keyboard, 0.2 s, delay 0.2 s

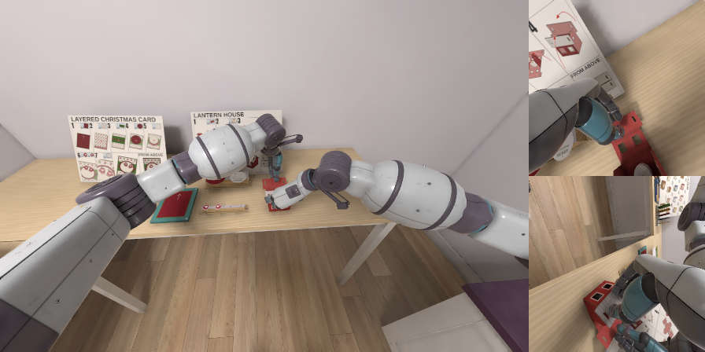R 67 494 445, -7 74 67, -91 23 -34, 24, tips 22 35 153, 30 80 155, 6 80 154. L 50 510 583, 9 96 -27, 7 -27 -96, 13, tips 22 -41 153, 30 -72 154, 6 -77 155. Base. Head -3 41. Camera 576, 0 66 75, 100 0 0

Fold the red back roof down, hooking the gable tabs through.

R> x1 L> d1 r13 s14 k1 x3
